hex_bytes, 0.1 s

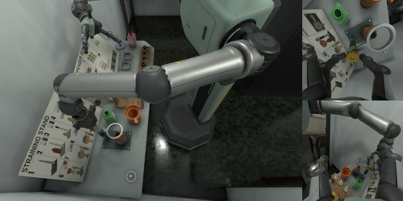R -235 498 544, 54 11 -84, -77 -33 -54, 126, tips 0 -75 145, 23 74 147, 0 74 147, -23 74 147. L -303 727 250, -1 100 -1, 82 0 -57, 33, tips 0 26 145, 23 -97 134, 0 -25 146, -23 -101 130. Base. Camera 1794, -5 88 47, 100 6 0

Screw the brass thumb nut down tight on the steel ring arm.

8008008008008008000008008008008008008008008008008008008008038028077F27F256CBC6800800800800800800800800800800800800800800800
